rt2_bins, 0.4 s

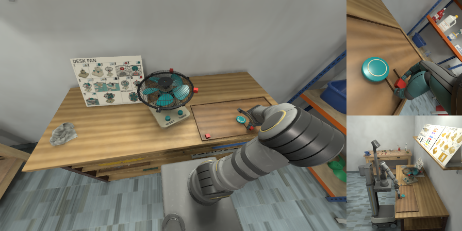R 301 -359 28, 0 -1 -100, 23 -97 1, 16, tips 13 19 105, 13 59 105, 5 37 62. Base. Head -9 53. Camera 12 148 607, 60 -9 -79, -15 -99 0

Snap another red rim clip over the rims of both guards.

0 128 128 128 128 128 128 221 128 127 128 128 121 128 128 128 128 128 128 128 128 128
